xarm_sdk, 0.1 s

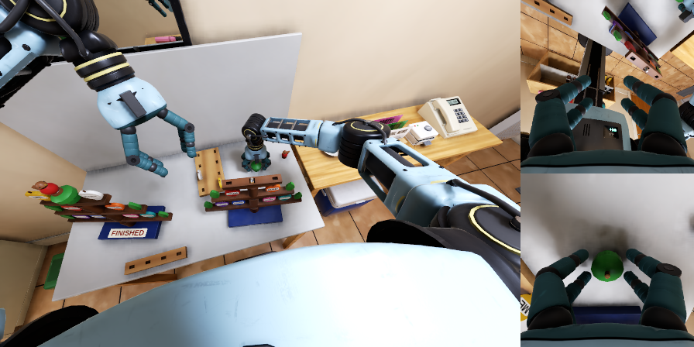R 513 -96 31, 0 0 -100, -14 -99 0, 49, tips 18 -33 131, 19 33 131, -19 33 131, -19 -33 131. L 343 98 390, -37 -20 -91, 48 -88 0, 43, tips 19 29 131, 19 -30 131, -19 -30 131, -19 29 131. Base. Head -14 60. Camera 119 -16 660, 48 -12 -87, -24 -97 0
right.set_servo_cartesian([513.2, -95.7, 30.9, -179.9, -0.1, -8.2])
right.set_gripper_position(375)
right.move_thumb(18.4, -32.5, 131.2)
right.move_index(18.6, 33.0, 131.2)
right.move_middle(-18.6, 32.9, 130.9)
right.move_ring(-18.6, -32.5, 131.2)
left.set_servo_cartesian([342.8, 98.0, 389.9, -179.9, 25.1, 28.9])
left.set_gripper_position(325)
left.move_thumb(18.6, 29.3, 131.0)
left.move_index(18.6, -29.6, 131.2)
left.move_middle(-18.6, -29.7, 131.0)
left.move_ring(-18.6, 29.1, 130.7)
base.move(0.0, 0.0, 0.0)
head.move(-13.9, 60.1)

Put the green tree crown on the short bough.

right.set_servo_cartesian([513.2, -95.8, 31.1, -179.9, -0.1, -8.2])
right.set_gripper_position(192)
right.move_thumb(18.4, -20.9, 131.2)
right.move_index(18.6, 20.3, 131.3)
right.move_middle(-18.6, 20.2, 130.9)
right.move_ring(-18.6, -20.8, 131.2)
left.set_servo_cartesian([342.9, 98.1, 389.8, -179.9, 25.1, 28.9])
left.set_gripper_position(326)
left.move_index(18.6, -29.7, 131.1)
left.move_middle(-18.6, -29.2, 131.4)
left.move_ring(-18.6, 28.8, 130.7)
